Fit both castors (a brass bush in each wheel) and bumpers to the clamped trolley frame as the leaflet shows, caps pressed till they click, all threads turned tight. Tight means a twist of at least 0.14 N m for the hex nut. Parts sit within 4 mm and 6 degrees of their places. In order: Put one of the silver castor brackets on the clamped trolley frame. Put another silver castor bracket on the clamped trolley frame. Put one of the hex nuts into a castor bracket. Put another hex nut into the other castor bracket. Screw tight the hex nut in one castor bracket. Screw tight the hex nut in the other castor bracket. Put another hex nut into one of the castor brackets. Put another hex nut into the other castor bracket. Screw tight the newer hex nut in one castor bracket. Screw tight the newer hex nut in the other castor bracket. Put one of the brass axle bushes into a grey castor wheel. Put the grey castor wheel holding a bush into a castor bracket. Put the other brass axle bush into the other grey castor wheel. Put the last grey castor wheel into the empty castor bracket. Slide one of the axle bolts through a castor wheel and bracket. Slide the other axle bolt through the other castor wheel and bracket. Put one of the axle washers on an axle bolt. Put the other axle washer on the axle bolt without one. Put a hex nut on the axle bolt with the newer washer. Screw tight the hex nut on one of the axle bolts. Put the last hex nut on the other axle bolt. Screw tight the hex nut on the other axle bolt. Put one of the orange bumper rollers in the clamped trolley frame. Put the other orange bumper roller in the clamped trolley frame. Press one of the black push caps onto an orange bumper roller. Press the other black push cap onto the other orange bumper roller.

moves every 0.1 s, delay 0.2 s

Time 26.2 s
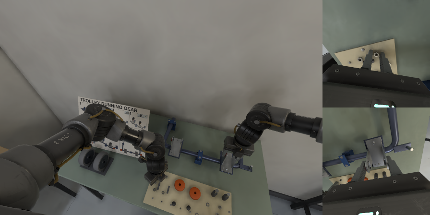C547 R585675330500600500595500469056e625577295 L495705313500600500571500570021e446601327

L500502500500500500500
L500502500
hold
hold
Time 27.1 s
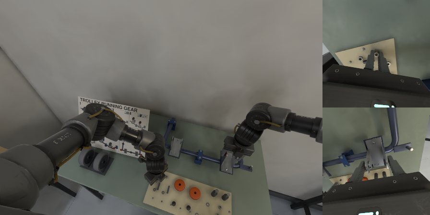C547 R585675330500600499595500469074e625577295 L494702313500600500572500569012e444598329

R499485500500499500500 L454471504500547500500e464463515
R495471500500494500500e503479504 L447482504499552500500e458467510
R489462499500487500500 L444486504499552500500e451474504
R478468496500472500500 L442488504500552500500e442484496
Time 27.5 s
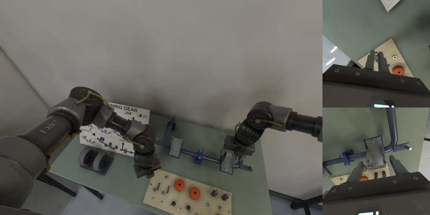C547 R585671330500600499595500469074e626574295 L480689315500600501597499523012e431584335

R467484493500459500460 L440489504500551500500e435489489
R458498492500450500460 L438489504500549500500e430488483
R454504493500448500460 L438488505500544500500e430487477
R452510492500448500460 L447488505500531500500e442487477
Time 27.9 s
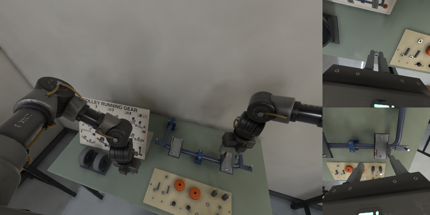C547 R576661328500600500599500511073e621567301 L457684316500600500589500455012e406577332

R452512491500449500468 L461489503500517500500
R452514491500448500500 L479493502
R453516491500448500500 L492497500500502501500
R453518491500449500500e454508517
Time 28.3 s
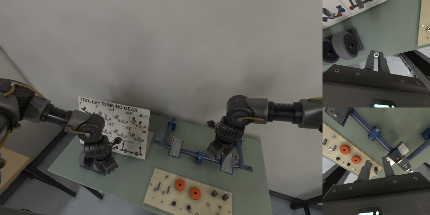C547 R557665325500600500568500573034e607570309 L439679318501600500567499425012e389573324

R452519491500449501500e452508515
R450519492500448501500
R450520492500448500500
R450522491500448500500
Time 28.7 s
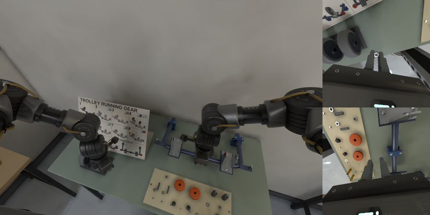C547 R538672322500600500505500600020e588573315 L438679318500600500566500425012e388573324

R452525491500448500500e446512503
R454530491501448501500e445512500
R458532493501451501500e453522494
R468533494501463501500e467529490
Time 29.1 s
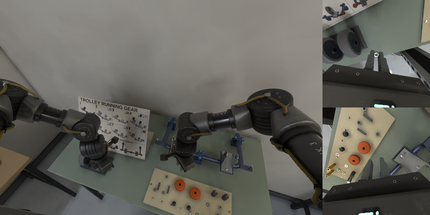C547 R519681318500600499439501579020e566578317 L438679318500600500566500425012e389573324

R479530496500478500500e481533487
R492520499501490500500e492523491
hold
R501501500
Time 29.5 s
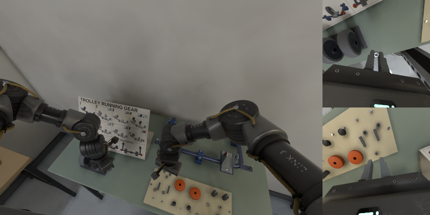C547 R507694316500600500410500545020e557589312 L438679318500600500566500425012e389573324

hold
hold
hold
hold
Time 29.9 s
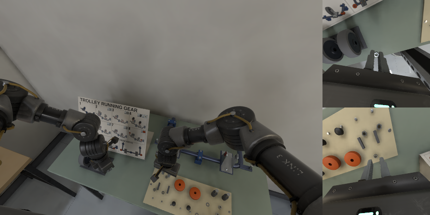C547 R507695316500600500410500543020e557590312 L438679318500600500566500425012e388573324

R501500501
hold
hold
hold
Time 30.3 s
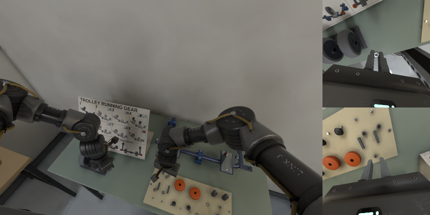C547 R507695317500600500410500543020e557590312 L438679318500600500566500425012e388573324

R501511499500487500500e498507497
R502521499499476500500e498516493
R502525498499479500500e499522490
R501520499e501521490
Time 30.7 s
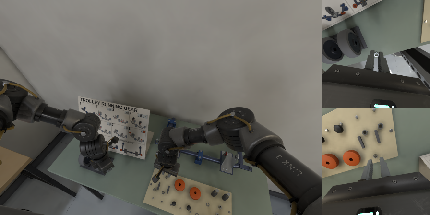C547 R507698316500600500404500529020e556592311 L438679318500600500566500425012e389573324

R501514499e501515492
R500509500
R500504500
R500501500500500500479
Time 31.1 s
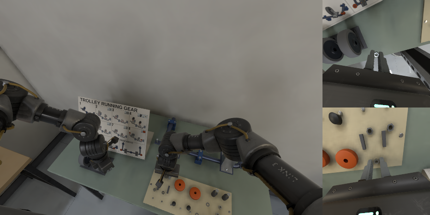C547 R508705316500600499402500522020e556599308 L438679318500600500566500425012e388573324

hold
hold
hold
hold
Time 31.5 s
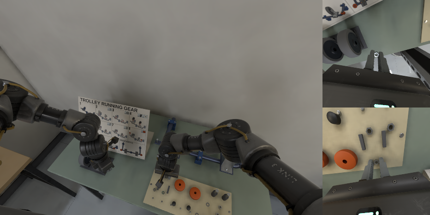C547 R508705316500600499402500521012e556599308 L438679318500600500566500425012e389573324

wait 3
R500489500
R500477500
R500470501
R500472500500500500500
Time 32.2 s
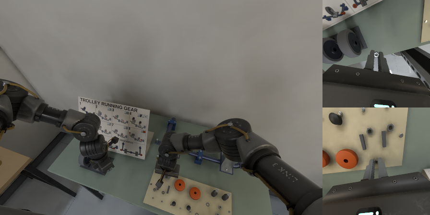C547 R508701316500600500402500522012e557596309 L438679318500600500566500425012e389573324

R500481500
hold
hold
hold
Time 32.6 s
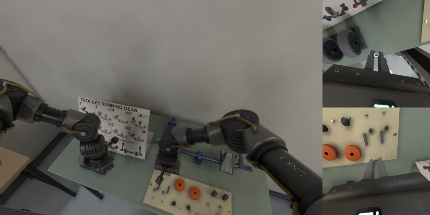C547 R508693316500600500402500522012e559592312 L438679318500600500566500425012e389573324

B500500495
B500500481
R501500499 L501500500 B500500462
B500500449
R504500500 L504499501 B500500448
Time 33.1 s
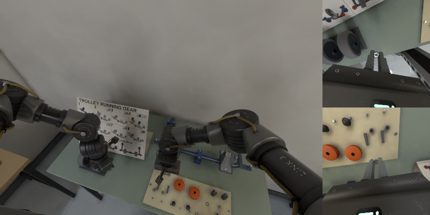C547 R508693316500600500402500522012e562592311 L438679318500600500566500425012e391573326

B500500459
R500500500 B500500479
hold
R495499499 L495501498
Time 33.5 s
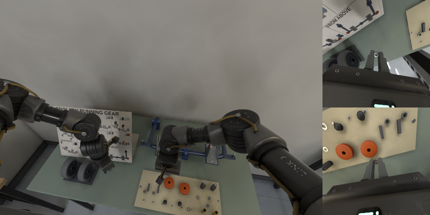C547 R508694316499600499402500522012e559592311 L438679318500600500566500425012e388573324

hold
hold
hold
hold
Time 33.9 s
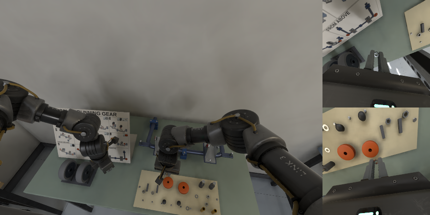C547 R508693316500600500402500522012e560592312 L438679318500600500566500425012e389573324

hold
L499500500
hold
hold
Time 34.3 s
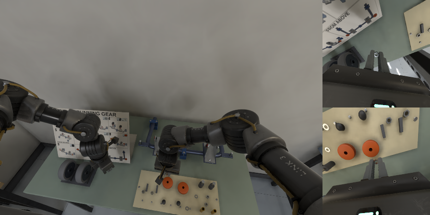C547 R508693316500600500402500522012e559592312 L438679318500600500566500425012e388573324

R510493506500496500500 L511496507500493500500
R521485513500491500500 L521492515500485500500
R533473521500480500500 L530487522500470500500
R539466525500471500500 L534484525500458501500
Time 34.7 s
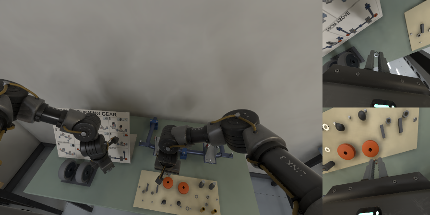C547 R510692318500600500402500518012e563589313 L440678320500600500570500429012e392572326

R543461527500463500500 L536482526500450501500
R543462527500460500500 L534483525500449501500e530491515
R544464528500456500500 L532484524500449500500
R545468529500454500500 L531486523500449500500
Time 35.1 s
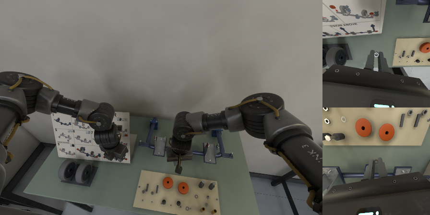C547 R525679327500600500403500478012e576573317 L453672329500600499598500478012e403570332

R546473530500451500500 L531487523500449500500
R547477531500450500500e522463499 L531489523501448500500
R547482530500449499500e520473497 L531490522501449500500
R545486530500449499500e523487494 L530491522500448500500e518501504
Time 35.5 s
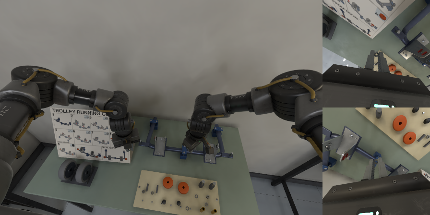C547 R543667339500600500435500424012e587558317 L465667339500600499589500545012e413570335

R542493526500449500500e522500494 L529492522500449500500e528502505
R540499525500450500500e517504495 L529494521500449501500e533495506
R534508522500450500500e507505498 L529494521500449501500e534493505
R526518516500454499500 L528495521501448500500e530498503
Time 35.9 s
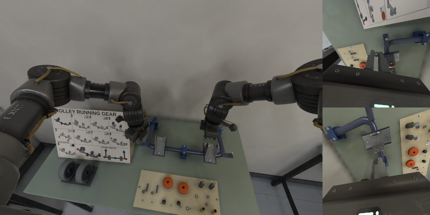C547 R560662350500600500498500400012e595554315 L477663347500600499539500592012e425570338

R514525509501470499500 L527496521501448500500e531497502
R504529503501487500500 L526498520501449500500e532499501
R499531500 L525499520501449500500e531504499
R500531499 L525500518500448500500e531503498
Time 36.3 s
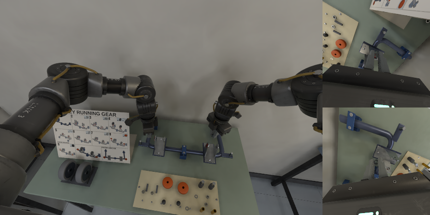C547 R568669356500600500547500412012e593560315 L488662355500600500470500595012e437568338

R500526500 L524502517500449500500e529503496
R500520500 L522505516501449500500e529509495
R500511500 L517510513501449500500e523515493
L512515509501452500500e521518493
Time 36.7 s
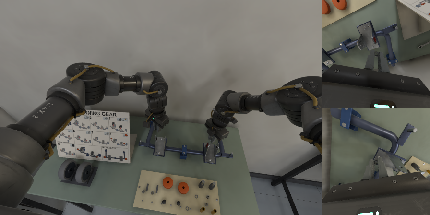C547 R568681355500600500548500412012e590569315 L497662363500600499416500554012e449571337

L507522506501468500500
L503528502
L500532500
L499531500500500499500
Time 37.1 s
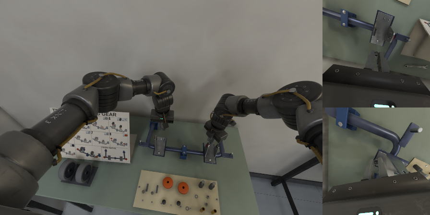C547 R568682355500600501548501412012e590570315 L502669366499600500400499503012e457578334

L500526500
L500520500
L500511500
hold
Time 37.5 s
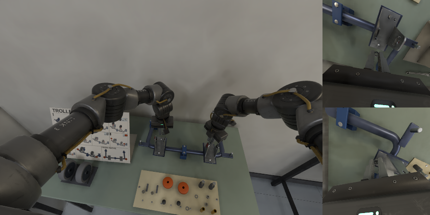C547 R568682355500600501548501412012e590569315 L502680366500600500400500502012e460585331

hold
hold
R498503496500492499500 L497502495
R496505492500485499500 L496505490500500501500
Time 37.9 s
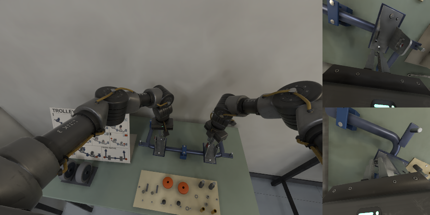C547 R568682355500600501548501412012e590570315 L502682366500600500400500502012e461586331

R496506492500487499500 L496507490
R497505496 L497506495
R500506498 L499505498
R501505499 L500505499
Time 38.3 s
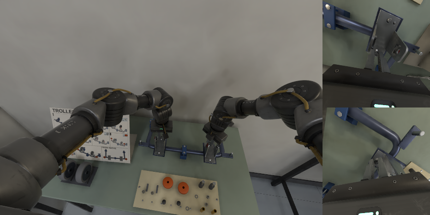C547 R567684353501600501560500420012e589570315 L501685363499600500400499502012e458587331

R500505500 L501504500
R500504500 L500504500
hold
hold
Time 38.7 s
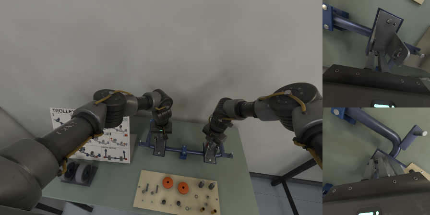C547 R567687353501600500560500420012e588571315 L500686363499600500400499502012e459588331

hold
R500502500 L500501500
R500503500500502500500 L500502500500502500500
R500503500500513500500 L500502500500513500500
R500503500500527500500 L500502500500527500500
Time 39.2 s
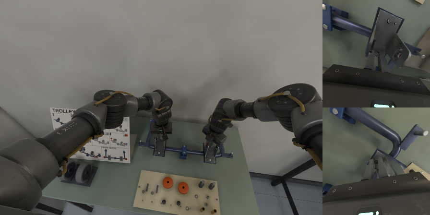C547 R567687353501600501560500420012e589572315 L500687363500600500400500502012e459589331

R500503500500544500500 L500502500500544500500
R499503500500556500500 L501502500500556500500
R499503500500563500500 L501502500500563501500
R499503500501565500500 L501502500500565501500e509486503
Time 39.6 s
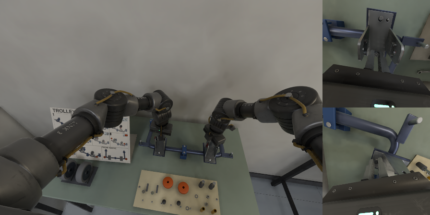C547 R567687353501600500522500402012e591575314 L501687363500600500410500543012e459586332

R499503500501565500500 L500502500499565500500
R499503500500564501500 L500502500499565500500
R499503500500565501500 L500502500500565500500
R499503500500565500500 L500502500500564501500e503497499
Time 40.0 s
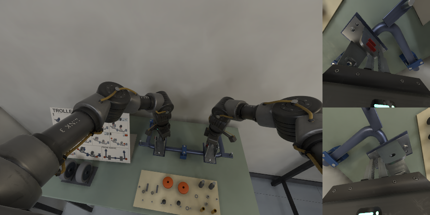C547 R567687353502600500440501420012e593581312 L501687363500600500474500596012e462581333

R499503500500565500500 L500502500500564501500e502501499
R499503500500564500500 L500502500500563500500e500503500
R499503500501564500500 L500502500500564500500e500500500
R499503500501564500500 L500502500500563500500e500502500
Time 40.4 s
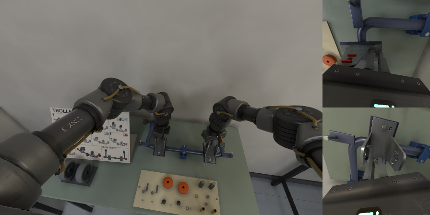C547 R567687353501600499400501494012e594587309 L500687363499600500557500582012e462579333

R499503500500565500500 L500502500500564501500e501501499
R499503500500565501500 L500502500499564500500e500502499
R499503500500565500500 L500502500499565500500e501501499
R499503500500564500500 L500502500500564500500e500502500
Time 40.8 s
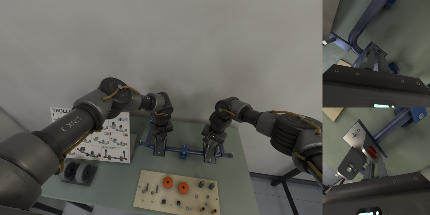C547 R567687353500600499431501572012e595592307 L500687363499600500599501510012e462579333

R499503500500564500500 L500502500500564500500e500501500
R499503500501564500500 L500502500500564500500e500502500
R499502500500565500500 L500501500500564500500e500501500
R499502501500565501500 L500501500500564500500e500501500
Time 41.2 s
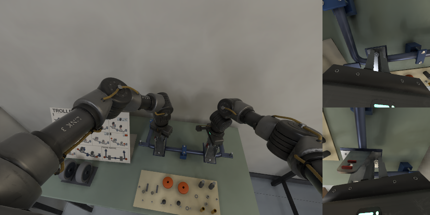C547 R567687353500600500509500600012e595597304 L500687363500600500572500431012e462579333

R499502501500564501500 L500501500499563501500e502501499
R499502501501562500500 L500501500499562501500e502501499
R499502501501554500500 L500501500499553500500
R499502501500541500500 L500501500500540500500e500500500
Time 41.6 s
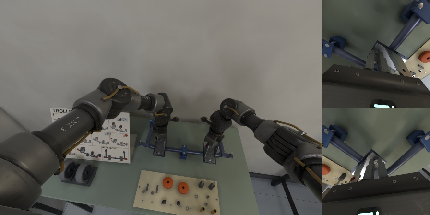C547 R568687353500600500582500557012e594602302 L500687363499600500494500400012e462579333

R499502501500524500500 L500501500500523500500
R499502501500510500510 L500501500500510500510
R499502501501502500508 L500501500500502500508
hold
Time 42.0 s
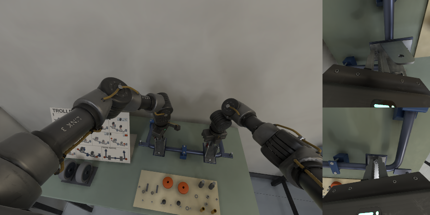C547 R567687353500600500599500513012e593603301 L500687363500600500448500414012e462579333

hold
R500500499500498501500 L500500500500497500500
R500500499500487501500 L500499499500486500500
R500499499500473500500 L500499500500472500500
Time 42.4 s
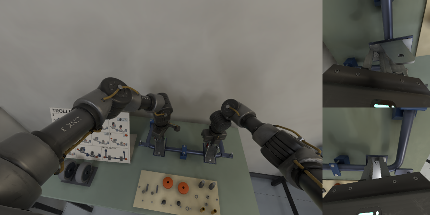C547 R567688353500600501599500512020e594604301 L500688363500600500448500415020e462579333

R500499500500456500500 L500500500500456500500
R500499500500444500500 L500500500500444500500
R500499501500438500500 L499500500500438500500
R500499500500437500500 L500499500500437500500
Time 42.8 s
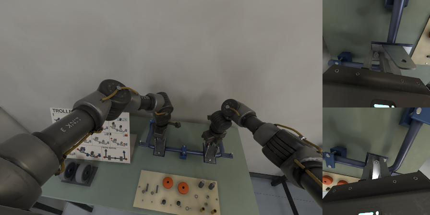C547 R567688353499600500585500553020e595601302 L500687363500600500489500401020e461583332

R500499500500437500500 L500500499500437500500
R500499499500436500500 L500500499501437500500
R500499500500436500500 L500499500501437500500
R500499499500436500500 L500500500500436500500
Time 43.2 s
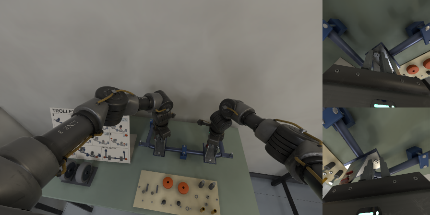C547 R567687353499600500516500599020e595597304 L500687363500600500568500427020e459588331

R500499500500437500500 L500499500500436500500
R500499500500437500500 L500500499500436500500
R500499500500436500500e499484508 L500499500501436500500
R500499500500436500500 L500500500500437500500
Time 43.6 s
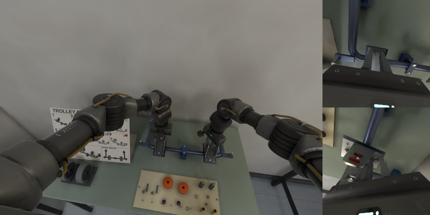C547 R567687353500600499435500576020e595592306 L500687363500600500600500504020e458593329

R500499500500436500500 L500500500500437500500
R500500500500436500500 L500500500500436500500
R500500500500436500500 L501500499501436500500
R500500500500437500500 L500500499501436500500
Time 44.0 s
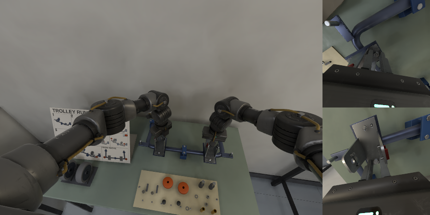C547 R567687353500600499400500500020e595586309 L500687363500600500562500579020e457596327

R499499500500436500500 L500500499500436500500
R500499500500437500500 L499500500500437500500
R500500500500436500500 L500500500500437500500
R500500500500436500500 L500500500500436500500
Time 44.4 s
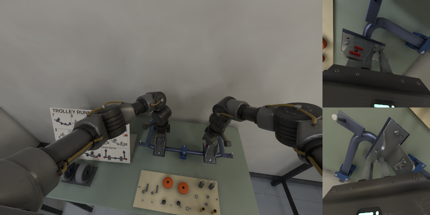C547 R567687353501600500435501424020e593581312 L500687363500600500480500598020e457600325

R499500500499437500500 L501500500500437500500
R500499500499438500500 L500500499501438500500
R500499500500447500500 L500500500501447500500
R500500499500460500500 L499500500500459500500
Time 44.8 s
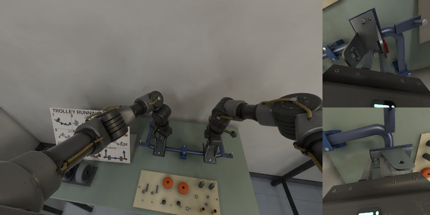C547 R567687353501600500516500401020e590575314 L500687363500600500413500548020e457604323

R500500500500478500500 L500500500500477500500
R500500500500491500500
hold
L500500500500500500500
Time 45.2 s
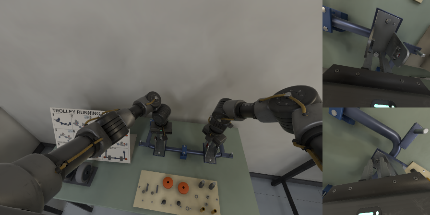C547 R567687353501600501560500420020e589573315 L500687363500600500400500502020e457605322

hold
hold
R500500500500500500480 L500499500500500500480
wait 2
L500500500
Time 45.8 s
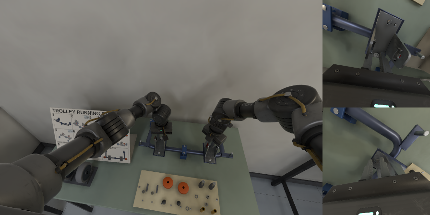C547 R567687353501600501560500420020e589573315 L500687363499600500400499502017e457605322

hold
hold
R499500500500503501500 L500500500500502500500
R500500500500514501500 L500500500500514500500
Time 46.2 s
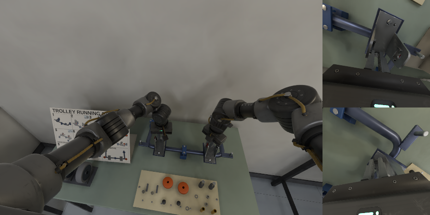C547 R567687353501600501560500420012e589573315 L500687363499600500400499502012e457605322

R500500500500528501500 L501500501500528499500
R500499500500545501500 L501500501500544499500
R499499500500556501500 L501500501500556499500
R499499500500562501500 L501500501501562500500
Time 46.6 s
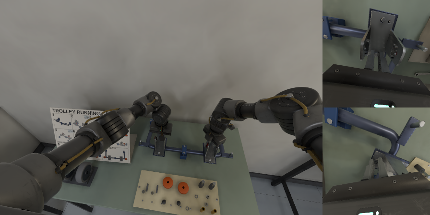C547 R568687353501600500530500405012e591575314 L500687363500600500406500535012e457604323

R499499500500564500500 L501500501501564500500
R499499500500564500500 L501500501500564500500
R499499500500563501500 L501500501500564500500
R499499500500564501500 L501500500500565500500
